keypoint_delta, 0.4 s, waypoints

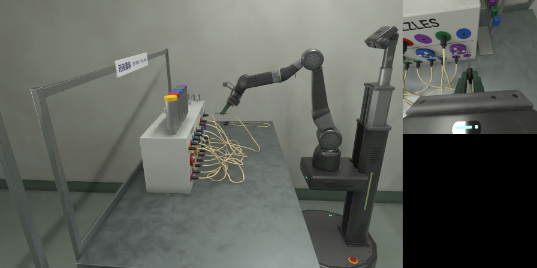R 111 479 1618, -56 82 10, 17 0 99, 13. Base. Camera 686, -2 36 93, 100 5 0

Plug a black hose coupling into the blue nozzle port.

R455501506502500506496500481 B500500500
